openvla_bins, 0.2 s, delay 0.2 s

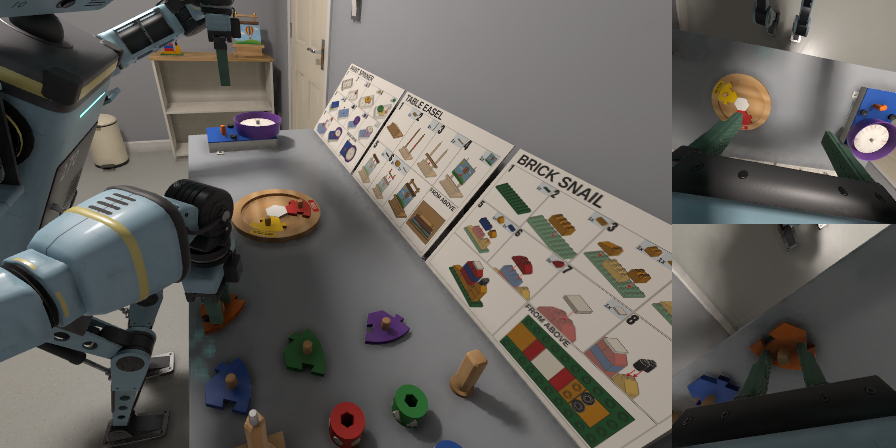R -205 147 577, -6 82 58, 1 -58 82, 36. L -262 -351 763, -7 81 58, -29 -57 77, 110. Base. Camera 488, 7 -81 -58

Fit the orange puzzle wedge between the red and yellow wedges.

128 128 128 128 128 128 7 128 128 128 128 128 128 255 128 128 128
